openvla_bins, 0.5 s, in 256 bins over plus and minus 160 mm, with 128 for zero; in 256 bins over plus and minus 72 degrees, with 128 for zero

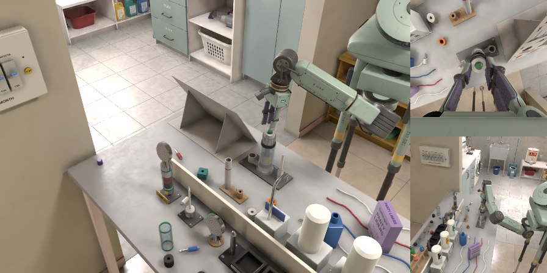R 237 -50 1337, -10 79 61, -33 -60 72, 29. Base. Camera 1944, -1 -77 -64

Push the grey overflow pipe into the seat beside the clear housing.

73 150 102 117 109 147 98 128 128 128
